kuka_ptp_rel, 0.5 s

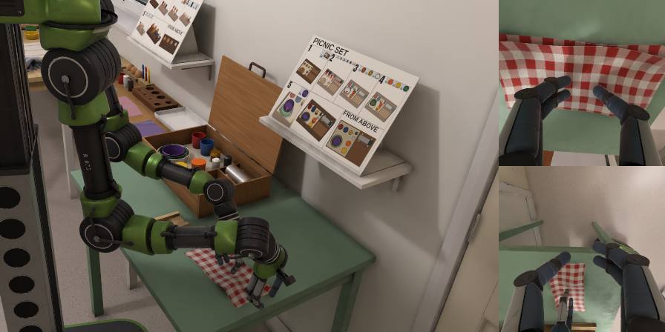R joints 26 -1 104 32 -78 128, 484 -352 122, 0 1 -100, -90 -45 -1, 32, tips 0 -25 145, 12 24 147, -12 24 146. L joints -38 9 77 24 -52 141, 450 -116 30, 0 0 -100, 37 -93 0, 32, tips 0 25 146, 12 -24 147, -12 -24 146. Torso joints 698. Base. Camera 122 -1214 1027, 27 83 -49, 96 -26 9

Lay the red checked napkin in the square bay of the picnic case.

R: GRIP(32.9)
L: PTP_REL {A1 0.05, A2 0.16, A3 -1.20, A4 0.38, A5 0.93, A6 -0.61}
